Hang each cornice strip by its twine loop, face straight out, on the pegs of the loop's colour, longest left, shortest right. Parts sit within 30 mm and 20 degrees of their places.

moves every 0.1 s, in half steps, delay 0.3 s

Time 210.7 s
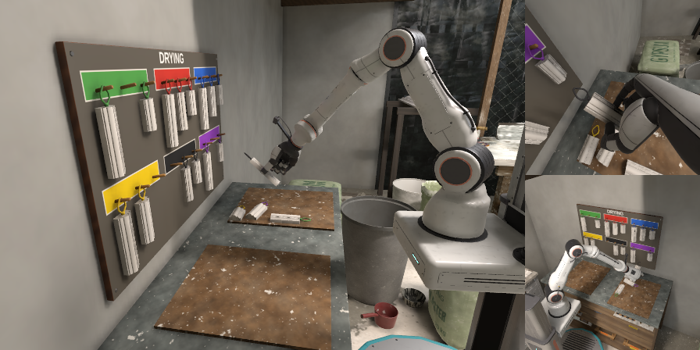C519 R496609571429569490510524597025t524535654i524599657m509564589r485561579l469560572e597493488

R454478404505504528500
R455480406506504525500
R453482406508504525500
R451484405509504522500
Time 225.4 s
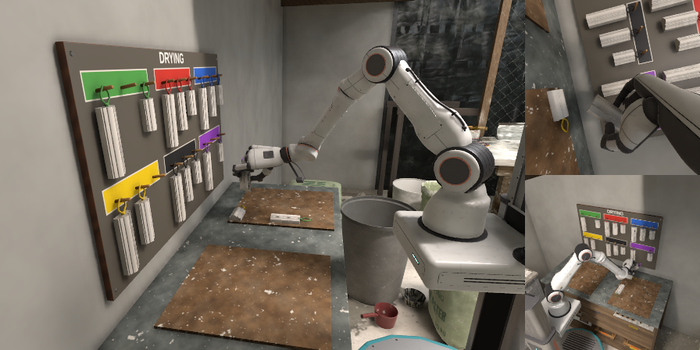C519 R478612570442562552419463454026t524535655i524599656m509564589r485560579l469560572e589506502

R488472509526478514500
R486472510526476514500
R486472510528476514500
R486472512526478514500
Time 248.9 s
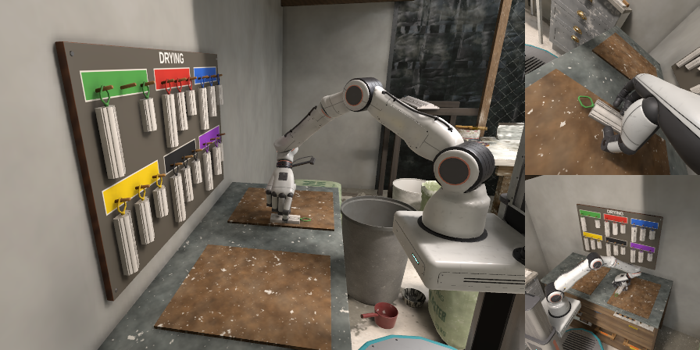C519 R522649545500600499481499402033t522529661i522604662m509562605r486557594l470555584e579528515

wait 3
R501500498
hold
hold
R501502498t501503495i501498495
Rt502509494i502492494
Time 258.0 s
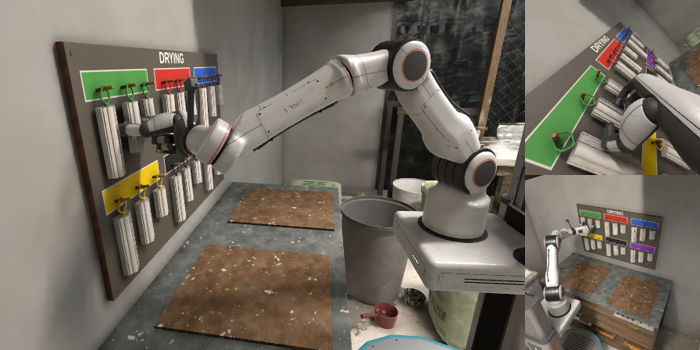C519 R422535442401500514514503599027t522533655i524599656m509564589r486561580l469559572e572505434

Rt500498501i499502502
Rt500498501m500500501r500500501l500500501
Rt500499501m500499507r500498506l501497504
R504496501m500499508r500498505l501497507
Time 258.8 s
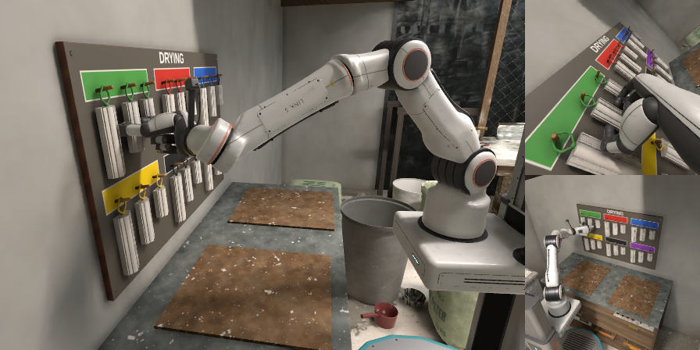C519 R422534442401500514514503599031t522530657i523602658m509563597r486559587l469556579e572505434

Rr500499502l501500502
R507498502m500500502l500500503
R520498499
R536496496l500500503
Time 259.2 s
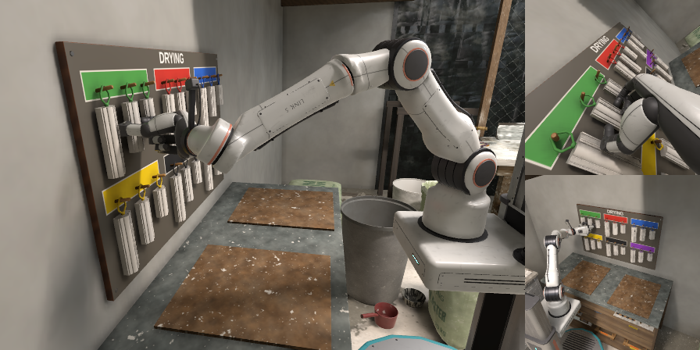C519 R422535442401500514514503599030t523531656i523602658m509562604r486558593l470556581e572505434

R557496490
R573496489
R577496488
R573496489
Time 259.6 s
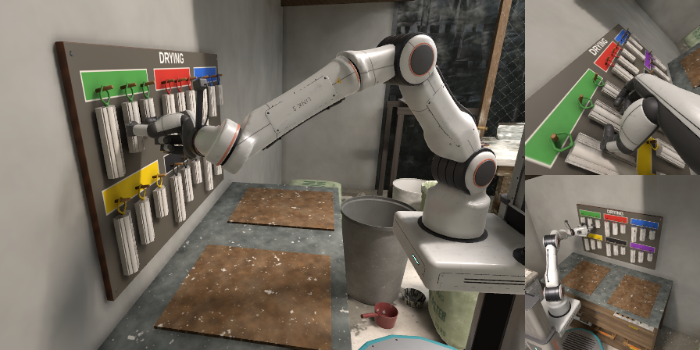C519 R429535441401500514514503599030t523531657i523602658m509562606r486557593l470555585e577500434

R559498490
R541498492
R520500499
hold
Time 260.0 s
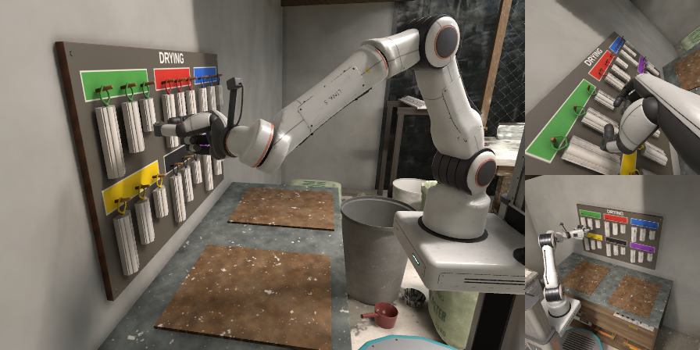C519 R444534438401501514514503599030t523531657i523602658m509562606r486557593l470555585e587493435

hold
hold
hold
hold
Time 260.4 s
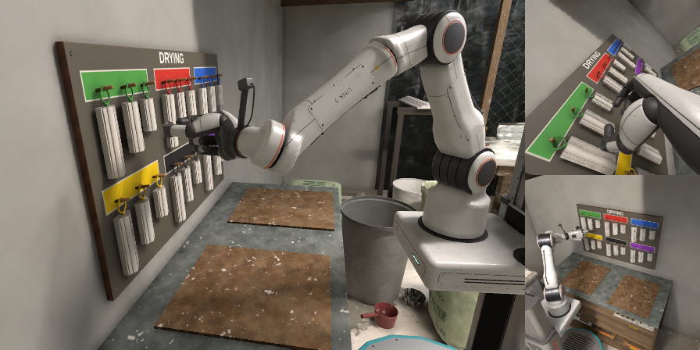C519 R447535438401501514514503599030t523531657i523602658m509562606r486557593l470555585e588492435

hold
hold
hold
hold
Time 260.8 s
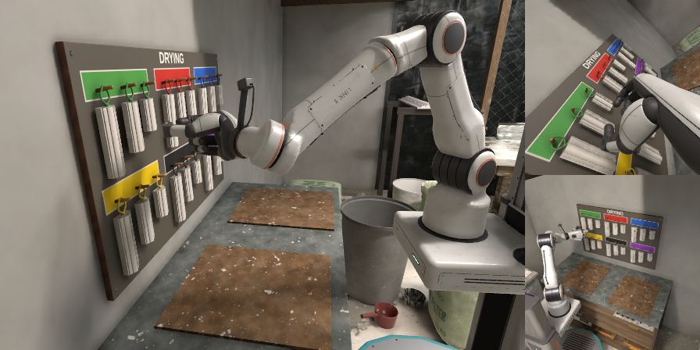C519 R447535438401501514514503599030t523531657i523602658m509562606r486557593l470555585e588493435

hold
hold
hold
hold
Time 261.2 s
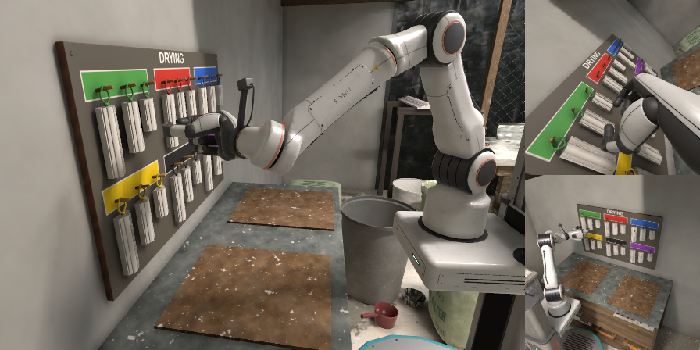C519 R447535438401501514514503599030t523531657i523602658m509562606r486557593l470555585e588493435

done
